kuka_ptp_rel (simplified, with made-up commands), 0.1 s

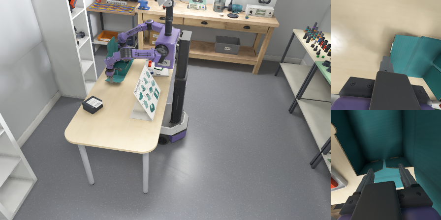R joints 87 39 81 91 -65 -95 -11, 535 -164 92, 1 0 -100, 100 4 1, 71. L joints 112 39 38 95 -56 -61 61, 514 252 43, 0 -2 -100, 4 -100 2, 0. Torso joints 707. Base. Camera -254 1955 1315, 10 -74 -66, -98 -19 6

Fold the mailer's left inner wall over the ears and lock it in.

R: GRIP(72.3)
L: PTP_REL {A1 -0.29, A2 1.77, A3 1.66, A4 0.47, A5 1.77, A6 0.65, A7 -2.08}
